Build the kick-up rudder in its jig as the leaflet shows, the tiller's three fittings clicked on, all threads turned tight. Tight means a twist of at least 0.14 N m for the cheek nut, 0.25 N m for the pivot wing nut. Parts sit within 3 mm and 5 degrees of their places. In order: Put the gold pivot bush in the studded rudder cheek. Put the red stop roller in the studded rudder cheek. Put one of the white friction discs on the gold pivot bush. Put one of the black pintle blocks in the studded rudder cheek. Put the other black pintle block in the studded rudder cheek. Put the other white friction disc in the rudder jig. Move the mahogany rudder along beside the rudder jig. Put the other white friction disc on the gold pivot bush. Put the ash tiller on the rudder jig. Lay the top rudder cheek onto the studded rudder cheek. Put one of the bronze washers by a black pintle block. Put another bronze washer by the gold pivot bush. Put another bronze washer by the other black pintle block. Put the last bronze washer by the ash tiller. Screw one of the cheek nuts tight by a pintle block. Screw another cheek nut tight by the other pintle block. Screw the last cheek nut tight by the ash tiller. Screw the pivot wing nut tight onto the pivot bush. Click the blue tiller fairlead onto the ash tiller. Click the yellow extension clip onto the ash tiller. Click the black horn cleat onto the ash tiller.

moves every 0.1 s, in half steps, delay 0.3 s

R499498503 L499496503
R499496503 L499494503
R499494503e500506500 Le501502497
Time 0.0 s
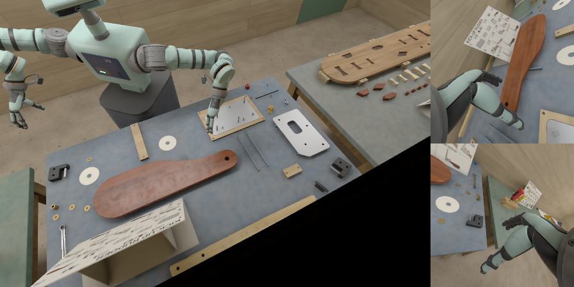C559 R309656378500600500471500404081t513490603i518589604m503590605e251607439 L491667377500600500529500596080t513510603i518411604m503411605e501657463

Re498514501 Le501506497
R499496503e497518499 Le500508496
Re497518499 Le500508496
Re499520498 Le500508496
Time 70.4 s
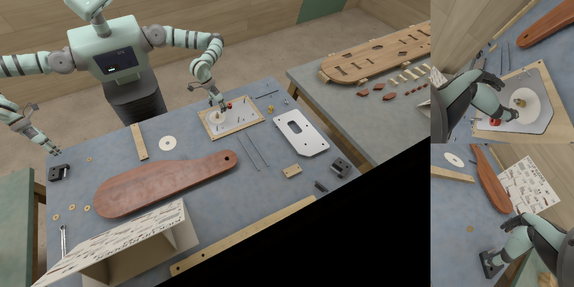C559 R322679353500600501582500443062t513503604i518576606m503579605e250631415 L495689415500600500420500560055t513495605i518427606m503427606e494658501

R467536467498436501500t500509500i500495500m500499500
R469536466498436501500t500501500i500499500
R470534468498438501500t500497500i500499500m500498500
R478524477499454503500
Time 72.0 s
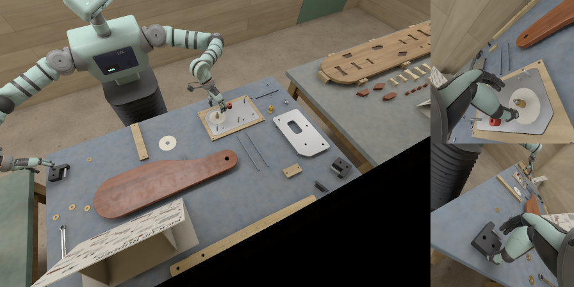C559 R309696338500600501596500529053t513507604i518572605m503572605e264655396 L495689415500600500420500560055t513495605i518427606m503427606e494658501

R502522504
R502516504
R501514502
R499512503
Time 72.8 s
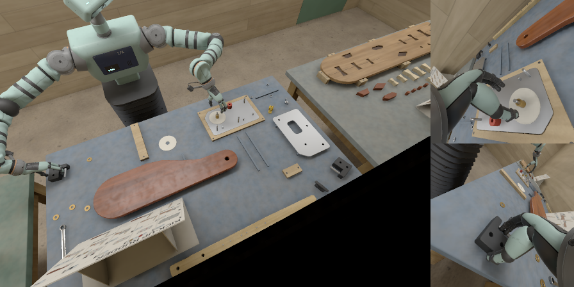C559 R311706338500600500596500529053t513507604i518572605m503572605e265660396 L495689415500600500420500560055t513495605i518427606m503427606e494658501

hold
R500498500
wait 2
R499496503
hold
Rt500503500i500497500m500497500
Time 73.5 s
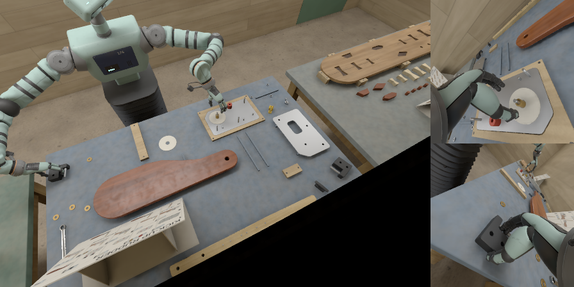C559 R311706337500600500596500529053t513507604i518572605m503572605e265660396 L495689415500600500420500560055t513495605i518427606m503427606e494658501

Rt500505500i500495500m500495500
Rt500505500m500495500
Rt500505500i500495500m500495500
Rt500504500i500495500m500495500
Rt500499500i500495500m500498500
Rt500504500i500498500
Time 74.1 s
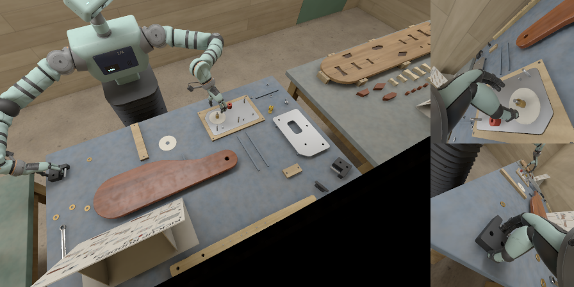C559 R311706337500600500596500529043t513511604i518567605m503567605e265660396 L495689415500600500420500560055t513495605i518427606m503427606e494658501

Rt501513498i500494499m500497499
Rt501522496i500490498m500495498
Rt501522496i500488498m500494498
Rt501522495i499486497m500492498
R502488504m500491498
R500480504
R499476503t502521496
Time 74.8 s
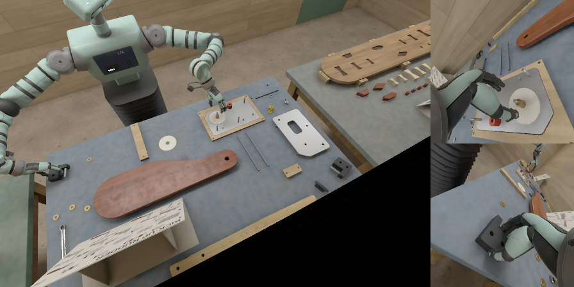C559 R311706337500600500596500529040t513513604i518565605m503566605e265660396 L495689415500600500420500560055t513495605i518427606m503427606e494658501

R499474503
hold
R501488502
R501474502
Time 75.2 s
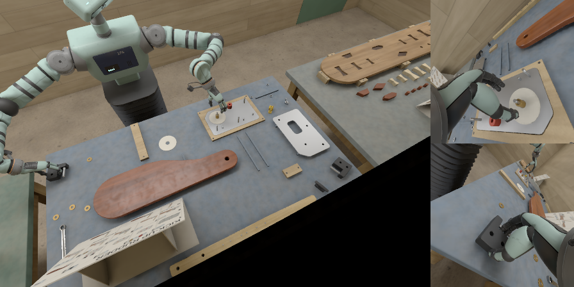C559 R311702337500600500596500529040t513513604i517565605m503565605e265658396 L495689415500600500420500560055t513495605i518427606m503427606e494658501

R501456502
R500452504
R500456504
R499474503
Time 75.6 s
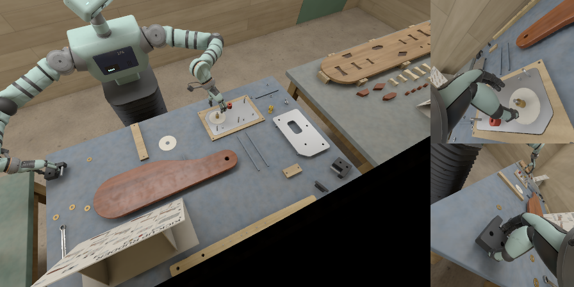C559 R311698337500600500596500529040t513513604i517565605m503565605e265656396 L495689415500600500420500560055t513495605i518427606m503427606e494658501

R501488502
hold
hold
hold
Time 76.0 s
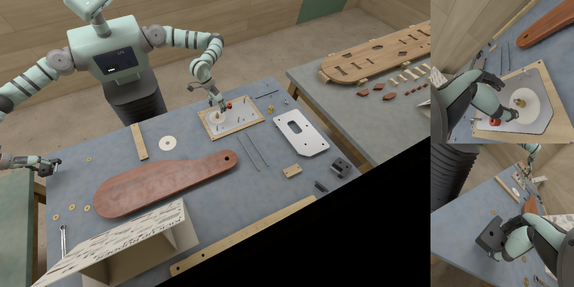C559 R311691337500600500596500529040t513513604i517565605m503565605e265653396 L495689415500600500420500560055t513495605i518427606m503427606e494658501

B501504499
B504511497
B506518494
B508526492
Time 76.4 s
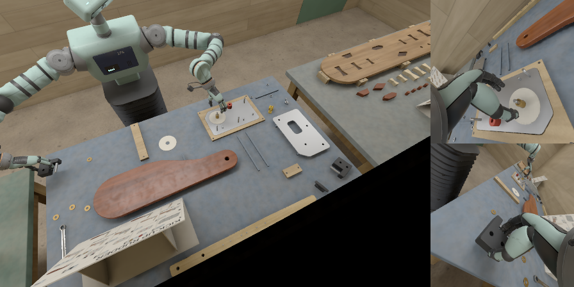C559 R311691337500600500596500529040t513513604i517565605m503565605e265653396 L495689415500600500420500560055t513495605i518427606m503427606e495658501

R506494504 B511533490
B514539487
B516545485
Rt500522496i500486498m501493499 B517551484
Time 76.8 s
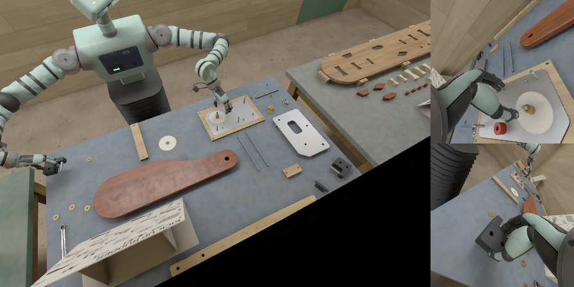C559 R319691340500600500596500527040t513513604i517565605m503565605e275653399 L505689413500600500421500562055t513495605i518427606m503427606e506658499

B519555483
B520559482
B521562481
B522564480
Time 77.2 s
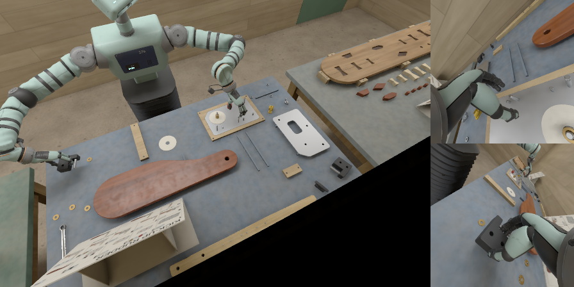C559 R334691344500600500598500522040t512513605i517565605m504566605e293654405 L523689407500600500425500566055t513495605i518427606m503427606e529658494

B523565479
B523565479
Rt503521495i500486497m500491498 B523565479
B522564480
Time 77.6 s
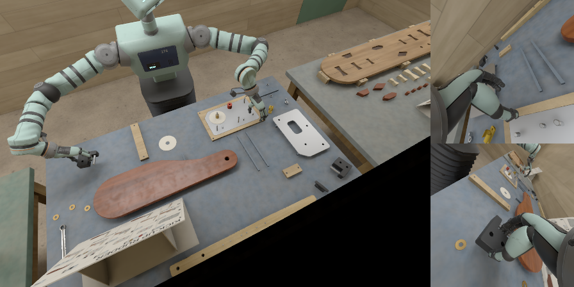C559 R355691348500600500599500516040t511513605i517565606m504566605e317654412 L548689400500600500429500570055t513495605i518427606m503427606e558658485

B521561481
B520557482
B519554483
B517549485
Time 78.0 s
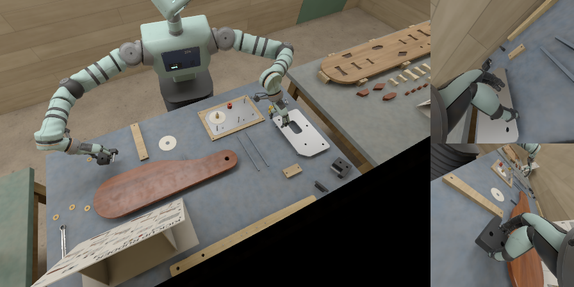C559 R376691351500600500600500509040t512513604i518565606m504565605e341654417 L571689390500600500433500575055t513495605i518427606m503427606e587658475

B515543486
B512537488
B510531490
B508524493
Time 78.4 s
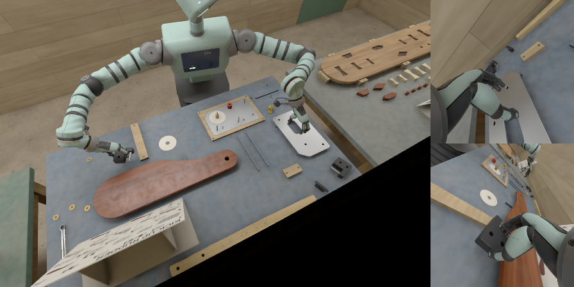C559 R392691352499600500600501505040t512513604i518565606m504565605e361653420 L589690382500600500437500578055t513495605i518427606m503427606e609658466

B505516495
B503508497
hold
hold
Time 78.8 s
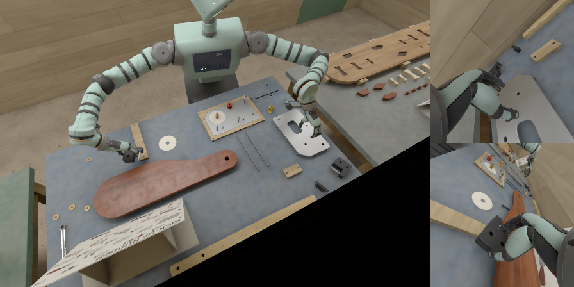C559 R400691352499600500600501502040t512513604i518565606m504565605e370653421 L598690378500600500439500579055t513495605i518427606m503427606e619658461

hold
hold
hold
R519476509500508500500
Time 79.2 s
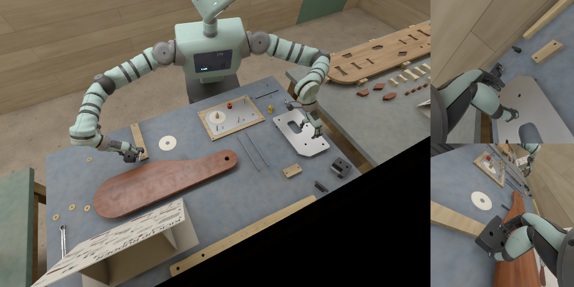C559 R399691352500600500600500502040t512513604i518565606m504565605e371653421 L597689377500600500439500579055t513495605i518427606m503427606e620658461

R537460518500518500500
R560466530500524500500
R582478540500530500500
R594488543499532498500
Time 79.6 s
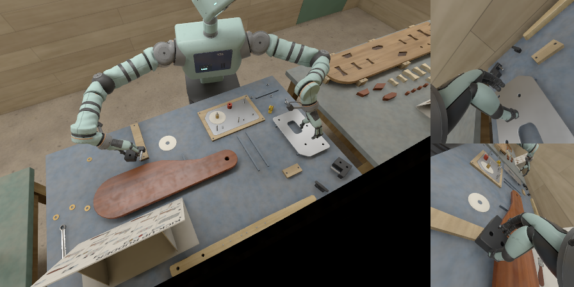C559 R404687354499600500600501495040t512513604i518564606m504565605e369651424 L597689377500600500439500579055t513495605i518427606m503427606e620658461

R599494543499530498500
R599496543499532498500t503522495m500492498
R597496544501532497500
R598494546501532497500
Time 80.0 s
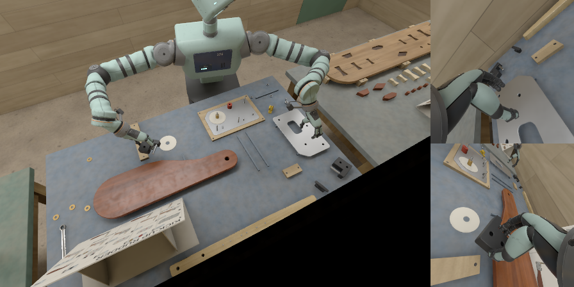C559 R426685364498600500595502470040t513513604i518564605m504565605e365647430 L597689377500600500439500579055t513495605i518427606m503427606e620658461

R598494546499530498500
R597494544498530496500
R599496543498532496500
R599496543499532498500
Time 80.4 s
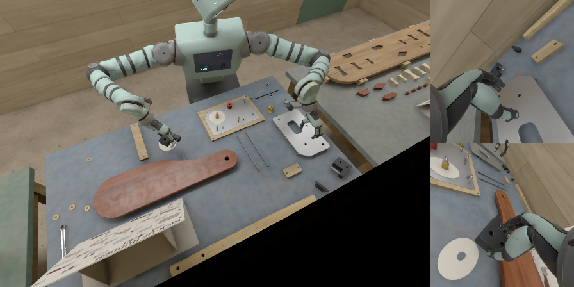C559 R444685372498600500587502450039t514513604i518565605m504565605e367645427 L597689377500600500439500579055t513495605i518427606m503427606e620658461

R597494544499532498500
R597494544499532498500
R597494544499530498500
R597494544501530497500
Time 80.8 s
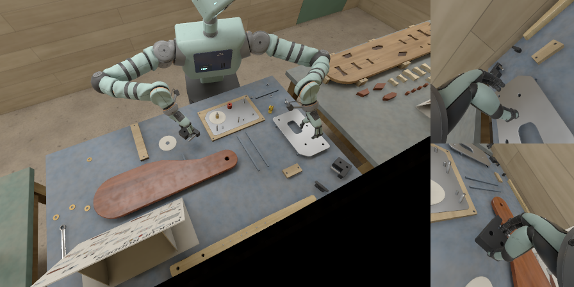C559 R466685381499600500572501431039t514513604i518565605m504565605e377648413 L597689377500600500439500579055t513495605i518427606m503427606e620658461

R594496543502532499500
R582500540500528500500
R568504533499522498500t500521496
R541514523499516498500
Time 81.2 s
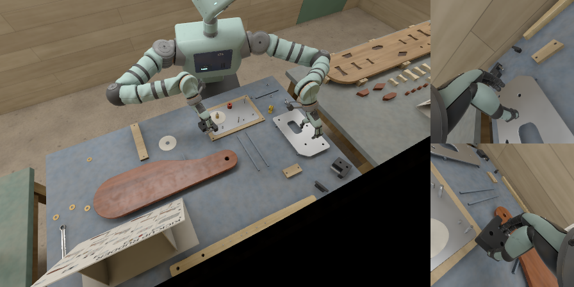C559 R487685390499600501554501416039t514513604i518565605m504565605e401646396 L598689377500600500439500579055t513495605i518427606m503427606e620658461

R518520511499510498500
R504512505501506497500
hold
hold
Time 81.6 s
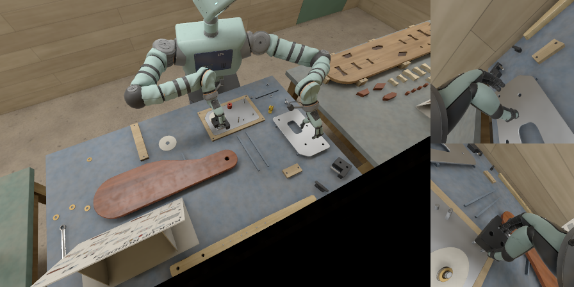C559 R498689395499600500542500409040t513513604i518565605m504565605e417644391 L598689377500600500439500579055t513495605i518427606m503427606e620658461

R499496503
hold
hold
hold
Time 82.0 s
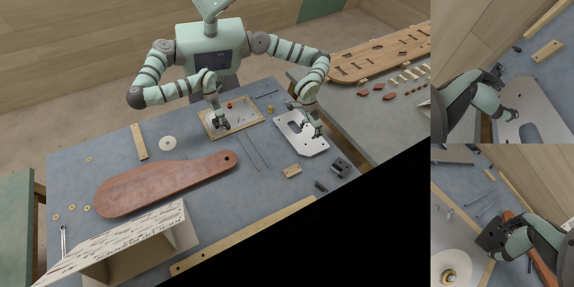C559 R498690395500600500541500409040t513513604i518564605m504565605e418644391 L598689377500600500439500579055t513495605i518427606m503427606e620658461

hold
hold
R496496502
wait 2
R495498502
R493500503500502500500
R495502502
R496504502
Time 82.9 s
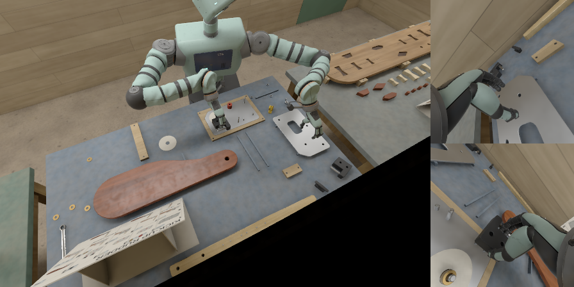C559 R498690395500600500541500409040t513513604i518564605m504565605e417644391 L598689377500600500439500579055t513495605i518427606m503427606e620658461

R499508503
R499510503
R499514503t502522495
R497520503
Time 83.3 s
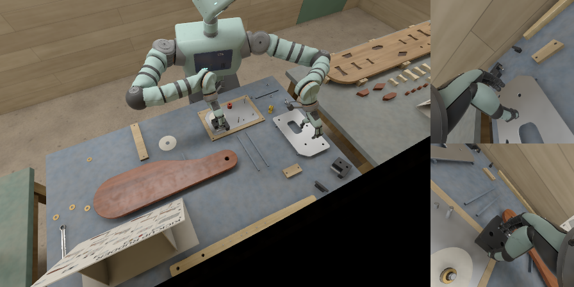C559 R497691395500600501541501409040t513513605i518564605m504565605e417645391 L598689377500600500439500579055t513495605i518427606m503427606e620658461

R497522503
R497522503e501530502
R496520502e499528503
R496518502e499522503
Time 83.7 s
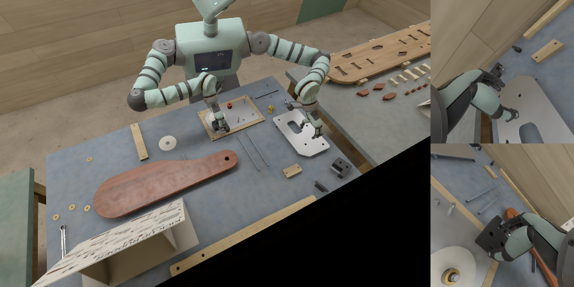C559 R497696395500600501540501409040t513513604i518565605m504565605e417649391 L598689377500600500439500579055t513495605i518427606m503427606e620658461

R499514503e501518502
R499512503
hold
hold
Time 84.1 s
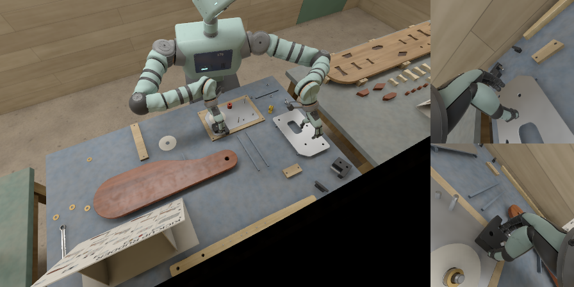C559 R497701395500600501540501409040t513513604i518565605m504565605e417654391 L598689377500600500439500579055t513495605i518427606m503427606e620658461

hold
R497498503t501511499i499493499m500496499
Rt501500500i500499500m500499500
Rt500499500i500501500m500501500
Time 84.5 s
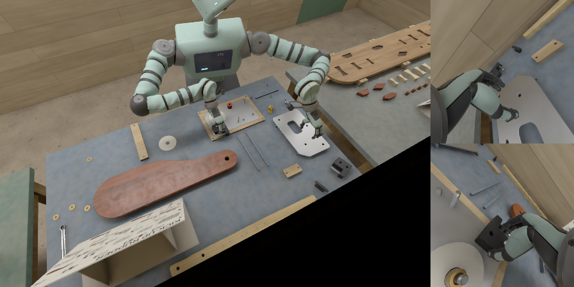C559 R497702395500600501540501409040t513513604i518565605m504565605e417655391 L598689377500600500439500579055t513495605i518427606m503427606e620658461

Rt500499500i500501500m500502500
Rt500498500i500502500m500502500
Rt500497500i500503500m500503500
Rt500496500i500505500m500504500
Rt500497500i500504500
Rt500499500i500502500
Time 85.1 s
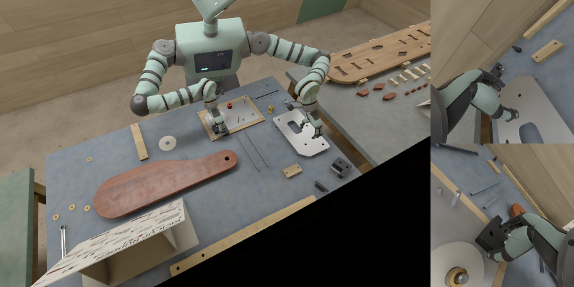C559 R497702395500600501540501409046t513510605i518568606m504568606e417655391 L598689377500600500439500579055t513495605i518427606m503427606e620658461

hold
R498492501
R498482501
R498470501
R499460503
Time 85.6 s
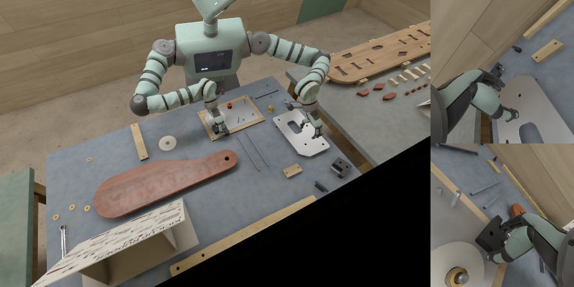C559 R497702395500600501540501409051t513507605i518571606m503571606e417655391 L598689377500600500439500579055t513495605i518427606m503427606e620658461

R499454503
R498450501
R496460502
R496480502
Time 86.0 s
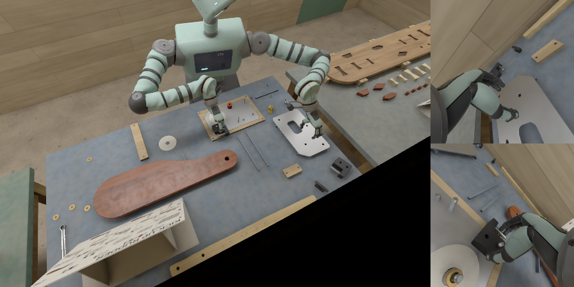C559 R497696395500600501541501409051t513507605i518571606m503571606e417648391 L598689377500600500439500579055t513495605i518427606m503427606e620658461

R498492501
hold
hold
hold
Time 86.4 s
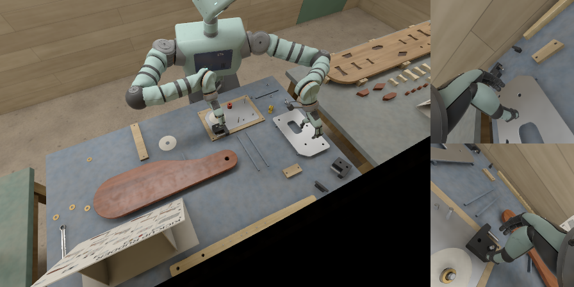C559 R497689395500600501541501409051t513507605i518571606m503571606e417644391 L598689377500600500439500579055t513495605i518427606m503427606e620658461

Li500499500
Lt500503500i500496500m500497500
Lt500508500i500489500m500492500
Lt500512500i500488500m500487501
Lt501509500i500489499m500487500
Lm500490499
Lt500505499i500497499
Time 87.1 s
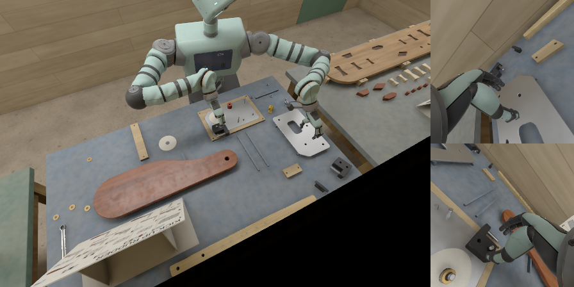C559 R497689395500600501540501409051t513507605i518571606m503571606e417644391 L598689377500600500439500579066t513499605i518420606m503422606e620658461

hold
hold
L519500483500498500500t500496501i500504501m500505500
L542504461
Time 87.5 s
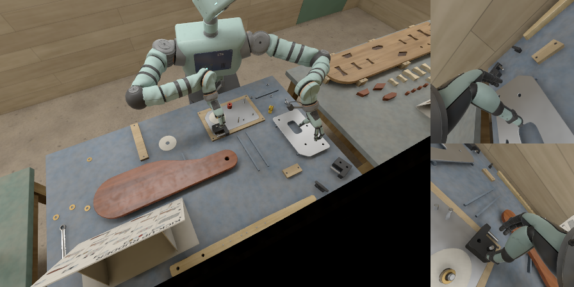C559 R497689395500600501540501409051t513507605i518571606m503571606e417644391 L598689377500600500439500579080t513508604i518412605m503411605e620658461

L557508447500496500500t500495501m500505500
L568510438499494498500i500498500m500500501
L572510432497494499500t500499500i500496499m500502500
L572508432497494499500i500495498
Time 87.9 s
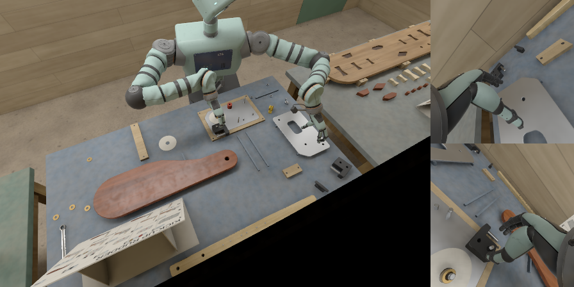C559 R497689395500600501540501409051t513507605i518571606m503571606e417644391 L604690371500600501438499579077t513507604i518418606m503415605e618661457

L571508435i500498500
L570508437497496497500
L557508447497494497500t500499500i500502500
L542504461t500501500i500501500
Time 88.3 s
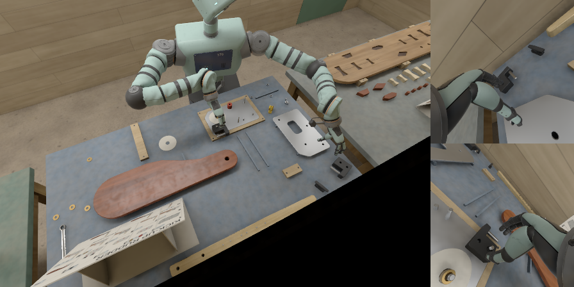C559 R497689395500600501540501409051t513507605i518571606m503571606e417644391 L621693356499600501435498576076t513504605i518415606m503417605e612663446

L524500480498498496500i500501500
L506498495
L500496500
hold
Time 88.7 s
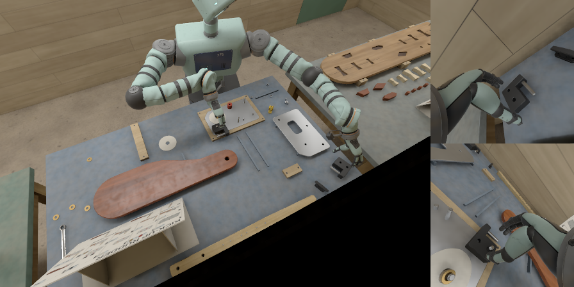C559 R497689395500600501540501409051t513507605i518571606m503571606e417644391 L632696346499600501433499574075t513505605i518416605m503417605e605662436

hold
hold
hold
hold
L495494504
